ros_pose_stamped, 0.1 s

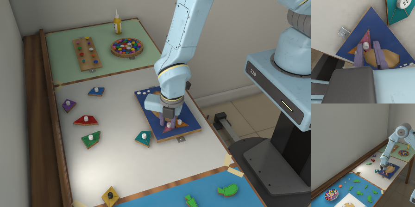R 519 40 33, -1 1 -100, 80 -60 -1, 22. Base. Camera 774 637 690, -24 -71 -67, -94 33 -1
pose: {position: {x: 0.5189, y: 0.0402, z: 0.0326}, orientation: {x: -0.894, y: -0.447, z: 0.002, w: 0.004}}
gripper: {position: 0.0220}
base: {forward: 0.0000, left: 0.0000, turn_left: 0.000}

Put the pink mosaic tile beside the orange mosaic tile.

pose: {position: {x: 0.5179, y: 0.0406, z: 0.0426}, orientation: {x: -0.895, y: -0.447, z: 0.002, w: 0.004}}
